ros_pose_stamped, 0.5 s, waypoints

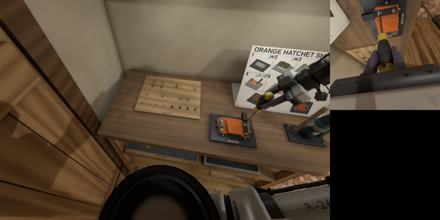R 579 -411 196, 12 50 -86, -98 22 -1, 33. Base. Camera 245 -6 626, 60 -5 -79, -9 -100 0
pose: {position: {x: 0.5785, y: -0.4112, z: 0.1963}, orientation: {x: -0.604, y: 0.750, z: 0.165, w: 0.212}}
gripper: {position: 0.0327}
base: {forward: 0.0000, left: 0.0000, turn_left: 0.000}

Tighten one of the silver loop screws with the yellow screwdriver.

pose: {position: {x: 0.5778, y: -0.4122, z: 0.1928}, orientation: {x: -0.542, y: 0.796, z: 0.147, w: 0.226}}
gripper: {position: 0.0228}
base: {forward: -0.0003, left: -0.0001, turn_left: 0.000}
